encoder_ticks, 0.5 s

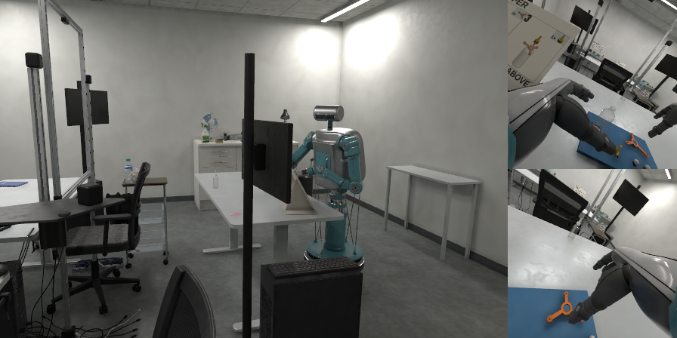R joints 34 34 -32 133 -3 -111 74, 492 -262 134, 25 -1 -97, 75 -63 20, 66, tips 15 -10 124, 15 99 125, 6 43 74. L joints 0 13 -43 135 -22 -47 99, 404 -27 141, 37 -86 -34, -92 -40 0, 96, tips 15 10 124, 23 -100 125, 6 -104 125. Torso joints 238. Base. Camera 1636 2289 626, -37 -91 -17, -93 37 1
2434,2440,1683,3560,2018,787,2885,66,15,-10,124,15,99,125,6,43,74,2045,2193,1558,3579,1802,1513,3175,96,15,10,124,23,-100,125,6,-104,125,238,0,0,2048

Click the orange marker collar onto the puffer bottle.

2426,2425,1686,3502,2051,794,2869,33,15,13,125,15,75,126,6,43,74,2102,2188,1587,3447,1847,1604,3190,63,15,-8,124,24,-85,126,6,-86,125,238,0,0,2048
